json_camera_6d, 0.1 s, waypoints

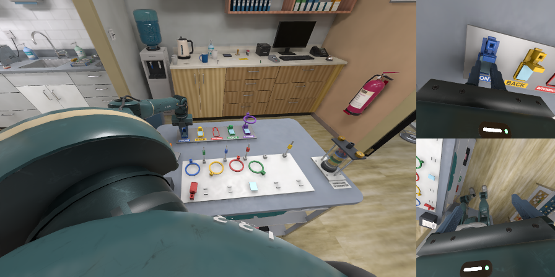R 388 150 113, 0 72 69, 69 50 -52, 110. L -144 -34 841, -1 72 70, 100 -5 6, 22. Base. Head 46 44. Camera 594, 0 -72 -69
{"right": {"position": [0.388, 0.150, 0.113], "rotation": [0.725, -0.478, 0.496, 0.689, 0.504, -0.521], "gripper": 0.110}, "left": {"position": [-0.144, -0.034, 0.841], "rotation": [-0.080, -0.697, 0.713, 0.997, -0.052, 0.061], "gripper": 0.022}, "base": [0.000, 0.000, 0.000], "head": [0.811, 0.767]}

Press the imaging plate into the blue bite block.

{"right": {"position": [0.388, 0.150, 0.112], "rotation": [0.725, -0.478, 0.496, 0.689, 0.503, -0.522], "gripper": 0.110}, "left": {"position": [-0.134, -0.049, 0.799], "rotation": [-0.070, -0.683, 0.727, 0.997, -0.040, 0.059], "gripper": 0.036}, "base": [0.000, 0.000, 0.000], "head": [0.805, 0.767]}
